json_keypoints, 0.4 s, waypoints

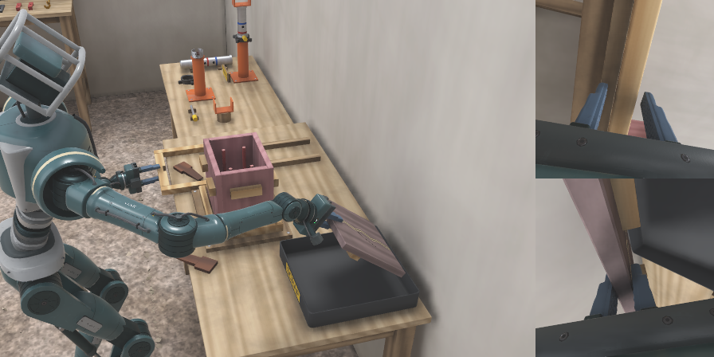R 683 -469 237, 81 5 -59, -59 16 -79, 18. L 446 358 11, 100 -9 0, 0 -1 100, 44. Base. Camera -113 -1485 1241, 41 72 -56, 87 -50 0
{"right": {"points": [585.8, -475.5, 307.5, 693.7, -472.1, 251.7, 671.3, -466.1, 221.8]}, "left": {"points": [326.9, 368.7, 10.3, 446.3, 357.9, 42.5, 446.6, 358.7, -21.1]}, "base": [0.0, 0.0, 0.000]}

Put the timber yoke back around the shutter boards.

{"right": {"points": [584.0, -475.7, 308.3, 687.7, -471.1, 247.3, 676.2, -468.0, 231.3]}, "left": {"points": [341.1, 366.7, 10.6, 460.6, 355.9, 42.8, 460.8, 356.6, -20.8]}, "base": [0.2, 0.1, 0.000]}
